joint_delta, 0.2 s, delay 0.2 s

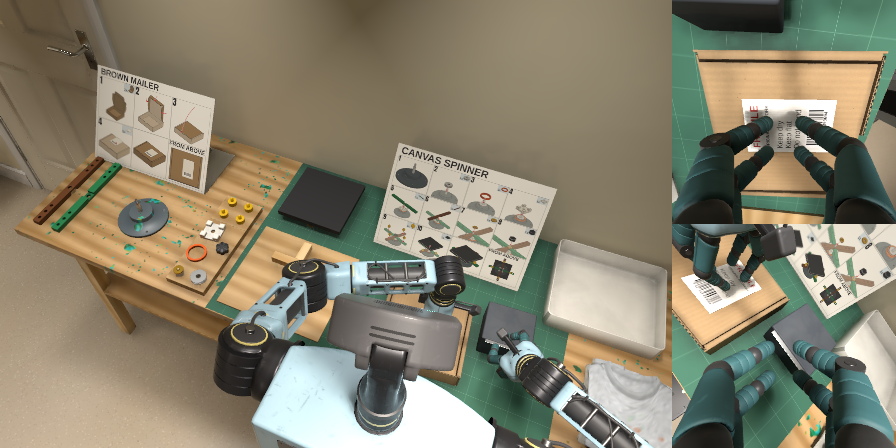R joints 32 78 -60 140 31 -49 103, 429 -193 149, 61 27 -75, 74 -54 40, 18, tips 18 -17 131, 19 17 131, -19 17 131, -19 -17 131. L joints 60 8 -75 79 57 -92 71, 464 -22 82, 3 1 -100, -100 -9 -3, 22, tips 19 19 131, 19 -19 131, -19 -19 131, -19 19 131. Torso joints 747. Base. Camera -227 -53 1270, 58 25 -78, 40 -92 0

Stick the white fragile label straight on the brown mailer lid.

R500499500498500500500499i500500500m500500500 L463515479551477507540499t499500500i500500501m500500500r500500500 B500500500
